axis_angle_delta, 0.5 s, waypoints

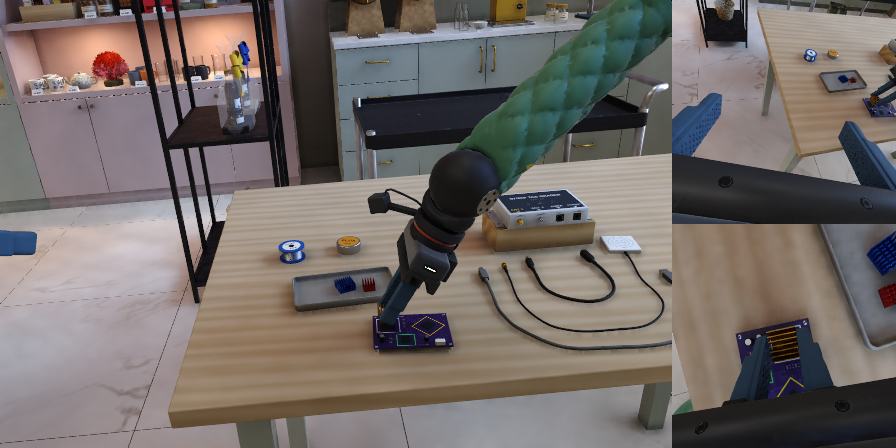R 684 -185 38, 39 28 -88, 59 -81 0, 25. L 869 222 280, 34 -82 -46, -93 -37 -2, 110. Camera 304 367 485, 58 -69 -42, -78 -62 -7

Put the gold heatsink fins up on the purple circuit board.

right position: -0.1 0.0 -1.0; gripper: 0.0
left position: 0.0 0.0 0.0
